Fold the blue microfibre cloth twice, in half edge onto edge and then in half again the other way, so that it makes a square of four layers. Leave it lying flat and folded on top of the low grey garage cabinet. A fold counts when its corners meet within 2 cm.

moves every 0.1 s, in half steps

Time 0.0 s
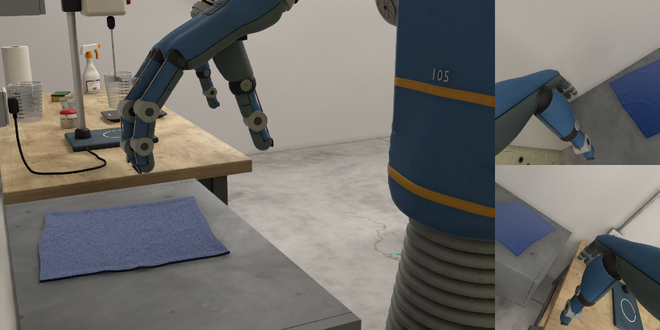C516 R453569636500600500408500460154t526483696i537667699m507668700r478668694e541414677 L483551457500600500592500540153t526517696i537333698m507332700r478331694e597418497

R504496500t500501500i500499500m500499500r500499500 L504498500t500499500i500501500m500501500r500501500
R503498488t500509502i500491501m500491500r500491500 L502502506t500491502i500509501m500509500r500509500
R505502472t500511502i500488501m500488500r500488500 L501508518t500489502i500512501m500512500r500512500
R508508446t500516501i500486501m500488500r500488500 L498520536t500484501i500514501m500512500r500512500
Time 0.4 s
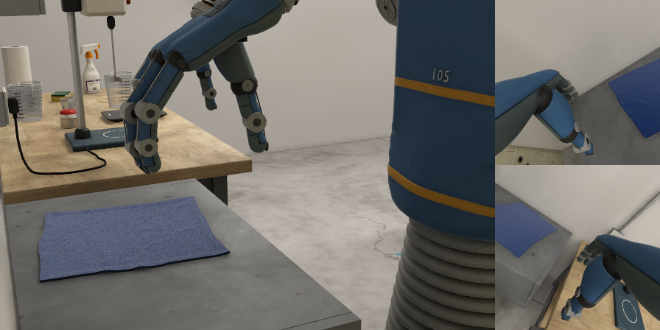C516 R454570633500600500408500460139t527492698i537656700m507658700r478658694e541414676 L483552458500600500592500540139t527508698i537344700m507342700r478341694e596418498

R511512423500502500500t500512500i500488500m500488500r500488500 L496530550500502500500t500488500i500512500m500512500r500512500
R514516403t500510500i500488500m500488500r500488500 L495540564t500490499i500512500m500512500r500512500
R515520391500504502500t500511500i500489500m500488500r500488500 L493548572500504500500t500489500i500511500m500512500r500512500
R515522383t500512500i500488500m500488500r500488500 L491552578t500488500i500512500m500512500r500512500
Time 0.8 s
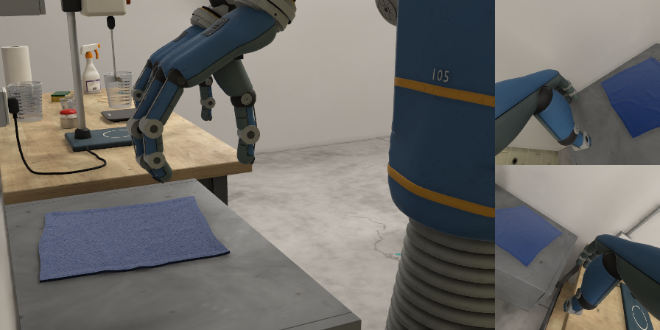C516 R455573619501600500408500462114t527505698i537643700m507645700r478646694e538414657 L481558468500600500592500539113t527495698i537357700m507355699r478354694e592419505

R515524379500502502500t500510500i500488500m500488500r500488500 L491552582500504500500t500487500i500512500m500512500r500512500
R515526379500502500500t500509500i500489500m500488500r500488500 L491554582500504500500t500490500i500511500m500512500r500512500
R515528379t500509500i500488500m500488500r500488500 L491554582500504500500t500490500i500512500m500512500r500512500
R515528379498504502500t500509500i500488500m500488500r500488500 L491558580500504500500t500490500i500512500m500512500r500512500
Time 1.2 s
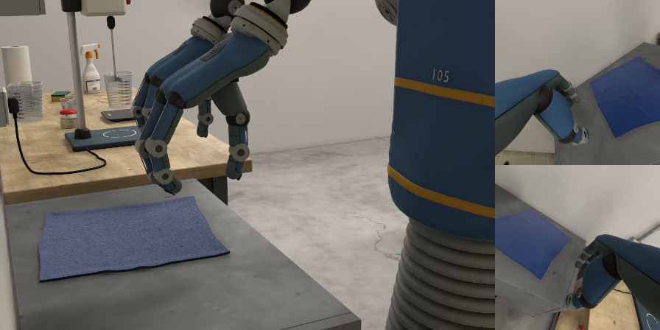C516 R457579596501600501407501464083t527519698i537626700m507629700r478629694e538417633 L479569484500600499593500537081t527480698i537374700m507372700r478371694e585423516

R515530379498504502500t500509500i500488500m500488500r500488500 L491560580502506500500t500491500i500512500m500512500r500512500
R515532381498504502500t500509500i500488500m500488500r500488500 L491564580502506502500t500491500i500512500m500512500r500512500
R515536383498504502500t500510500i500487500m500488500r500488500 L491570578502506502500t500491500i500513500m500512500r500512500
R515542391498504502500t500510500i500494500m500489500r500489500 L493572572500506502500t500491500i500506500m500511500r500511500
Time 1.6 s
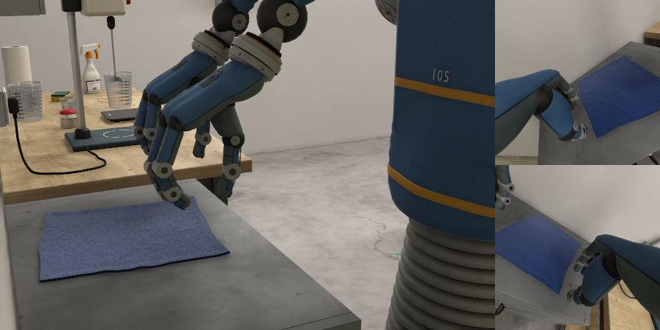C516 R458585577501600500406501466060t527528698i537613700m507615700r478615694e542424610 L477580497500600500594500534058t527470698i537387700m507385700r478384694e578429525

R512544405498506502500t500511500i500495500m500495500r500495500 L495572566500506500500t500490500i500505500m500505500r500505500
R509542430498506502500t500505500i500499500m500499500r500497500 L496564548500508500500t500501500m499500500r500503500
R508536456500506502500t500504499i500495499m500498499 L497554532t500496499i500506499m500502499
R505524480t500503500i500499500m500498500 L501534516502504502500t500497500i500501500m500502500
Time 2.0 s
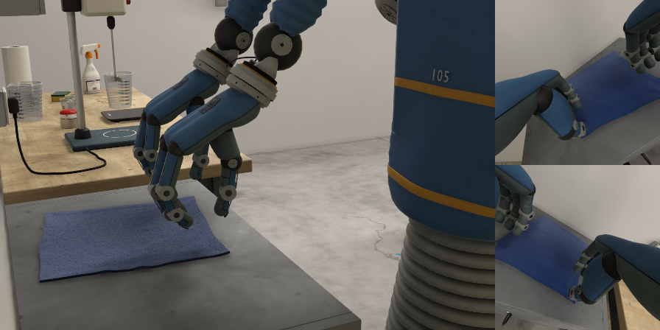C516 R460594563501600501404501470044t527538698i537607699m507609699r478609694e546433594 L476593506501600499595500530045t527464698i537394699m507391699r478391694e571437531

Rt500505499i500497499 L502516506502502502500
Rt501511498i500495499m500498499 L504502502t500496500
Rt500502500i500499500m500499500 Lt500494499i500503499m500502499
Rt500505500i500498500m500498500 Lt499498500i500499500m500501500
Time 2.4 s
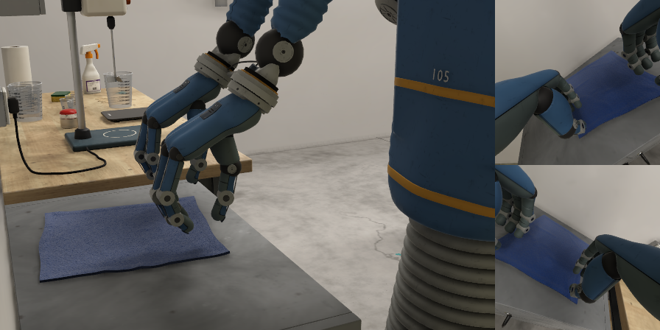C516 R460594562500600501404500471034t527546697i537603699m507607699r478609694e546435592 L476595507500600500596500530040t527458698i537393700m507392699r478391694e570439530

Rt499496501i500504501m500501501 Li500499500m500499500
Lm500499501
R502496500
R504494500 L504494500
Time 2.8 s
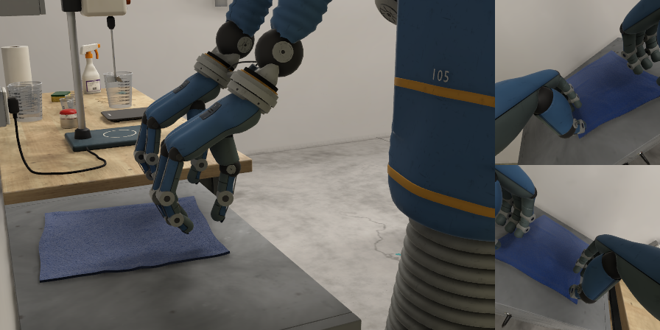C516 R460594562500600500404500471039t527542698i537607700m507608700r478609694e546435592 L476595507500600500596500530040t526458698i537392700m507392700r478391694e570439530

Ri500501500
R504494500
hold
L502496500
hold
R502500500 L502498500
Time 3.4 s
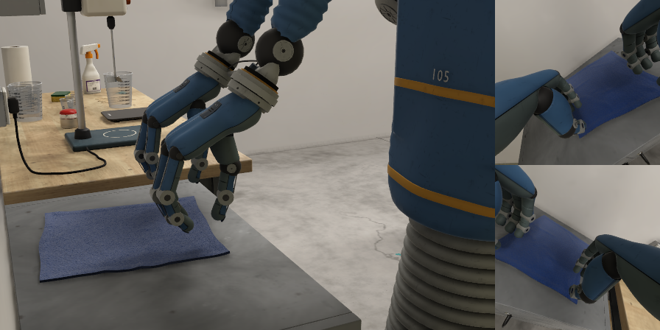C516 R460594562500600500404500471040t527542698i537608700m507608700r478609694e546435592 L476594507500600500596500530040t526458698i537392700m507392700r478391694e570438530

R500510502 L502510500
R500524502 L500524500
R498540502 L500540500
R498550500 L500550500
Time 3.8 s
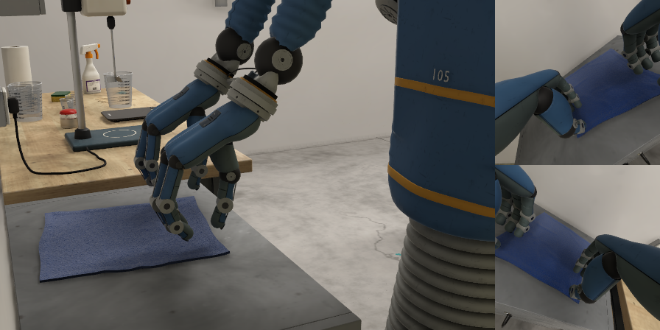C516 R459599563500600500404500471040t527542698i537608700m507608700r478609694e544437591 L476599507500600500596500529040t526458698i537392700m507392700r478391694e568441529

R500548500 L502548500
R502540502 L502540500
R502526502 L502526500
R502516502 L502516500
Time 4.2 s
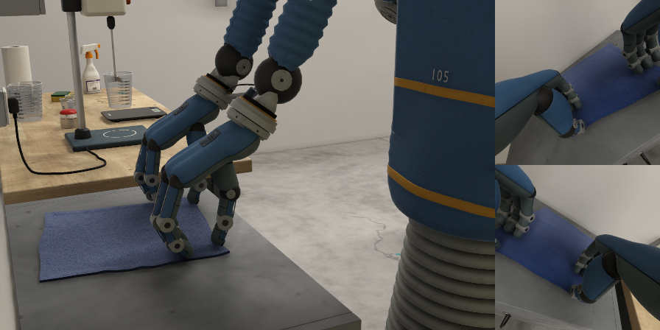C516 R459606563500600500404500471040t526542698i537607700m507607699r478609694e540443589 L475606507500600500596500529039t526458698i537393700m507392700r478391694e565447529

hold
R504506502500502500500
hold
Lt501500500m500499500
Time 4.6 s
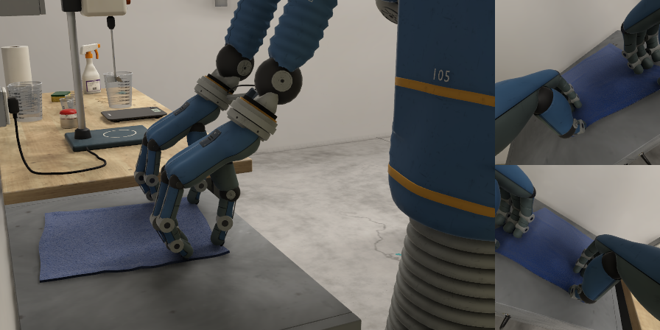C516 R459606563500600500404500471040t526542698i537607700m507607699r478609694e540444588 L475606507500600500596500530039t526458698i537393699m507393700r478391694e564447529

L504506500500502500500
hold
hold
R504506502t500504500i500496500m500496500r500495500 Lt500495500i500504500m500504500r500505500
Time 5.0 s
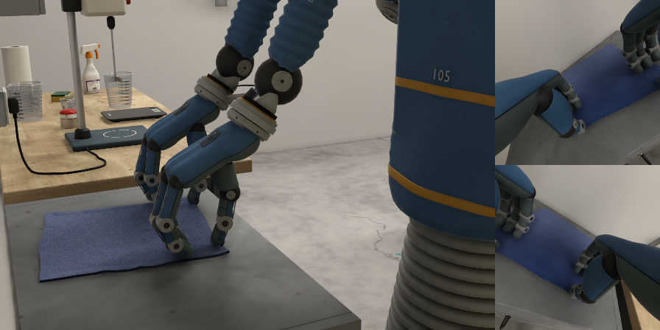C516 R459606563500600500404500471040t526542698i537607699m507607699r478609694e540444588 L475606507500600500596500529039t527459698i537393699m507393699r478391694e564447528

Rm500495500
Ri500496500r500495500 Lt500495500i500504500m500504500r500505500
Rt500504500i500495500m500495500r500495500 Lt500495500i500504500m500504500r500505500
Rt500504500m500496500r500495500 Lt500495500i500504500m500504500r500505500
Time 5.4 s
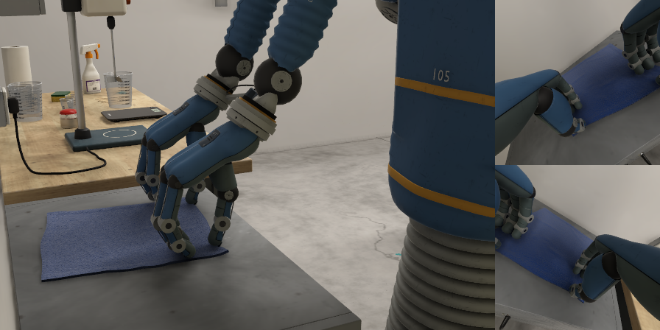C516 R459606562500600500404500471031t526545698i537602700m507601699r478602694e540444588 L475606506500600500596500529030t526454698i537398700m507398699r478398694e564447528

Rt500504500i500495500m500495500r500495500 Lt500495500i500504500m500504500r500505500
Rt500504500i500495500m500496500r500495500 L506506502t500495500i500505500m500504500r500505500
Rt500505500i500495500m500496500r500495500 Lt500494499m500504500r500505500
Ri500495500m500496500r500495500 Li500505500m500504500r500505500
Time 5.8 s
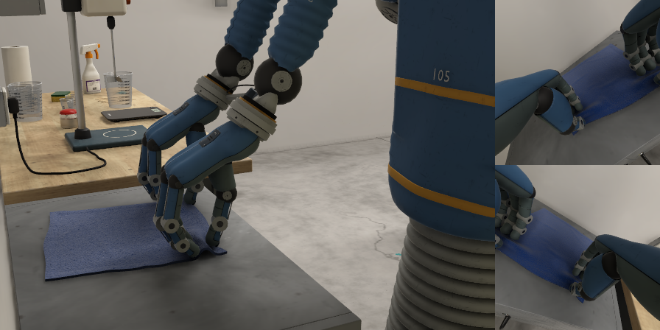C516 R459606562500600500404500471023t526548698i537597700m507597699r478596694e540444588 L475606507500600500596500529021t526450698i537403700m507402699r478403694e564447528

Rt500505500i500495500m500496500r500495500 Lt500495500i500505500m500504500r500505500
Rt500505500i500495500m500496500r500495500 Li500505500m500504500r500505500
Rt500505500i500495500m500496500r500495500 Lt500497500i500505500m500504500r500505500
Rt500506500i500495500m500496500r500495500 Lt500495500i500505500m500504500r500505500
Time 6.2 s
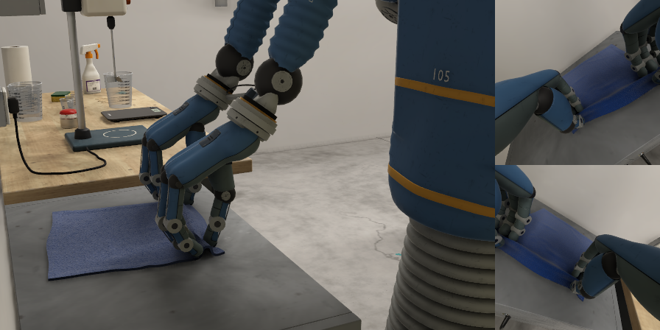C516 R459606562500600500404500471012t526554698i537591700m507591699r478590694e540444588 L475606507499600500596501529011t526445698i537409700m507408699r478410694e564447528

Rt500506500i500495500m500496500r500495500 Lt500495500i500505500m500504501r500505500
Rt500506500i500495500m500496500r500495500 Lt500495500i500505500m500504501r500505500
Rt500506500i500494500m500496501r500495500 Lt500494500i500506500m500504500r500505500
Rt500506500i500494500m500496501r500495500 Lt500494500i500506500m500505500r500505500
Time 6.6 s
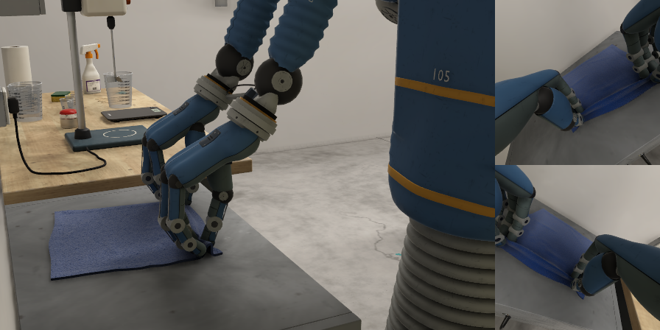C516 R459606562500600500404500471002t526558699i537586701m507587700r478583694e540444588 L475606507499600500596501529002t527441699i537413701m507412700r478416694e564447528

Rt500502499i500493499m500495500 Lt500496500i500507500m500505500
Ri500498499m500494500 Lt500498499i500502499m500505500
Rt500508498i500495498m500499499 Lt500495499i500503499m500502500
Rt501513497i500493498m500499499 Lt500490497i500507498m500501499
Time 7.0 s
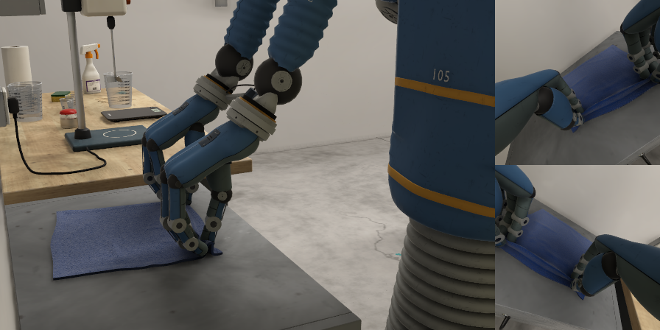C516 R459606562500600500404500471000t526558699i537584700m507583700r478581694e540444588 L475606507499600500596501529000t527441699i537414701m507416700r478419694e564447528

Rt501517496i500491497m500499498 Lt501486496i500510497m500502498
Lt501483495i500511496
hold
R506506502i499490497 L508504502
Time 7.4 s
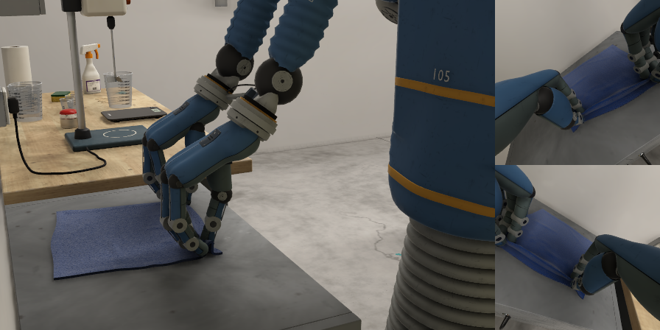C516 R459606563500600500404500471000t527560699i538585701m507583699r478581694e540444588 L475606506499600500596501529000t527440699i538414701m507417699r478419694e564447528

R510498504 L512496503
R516484505 L516484505
R526464507 L526462507
R532440509 L532438509
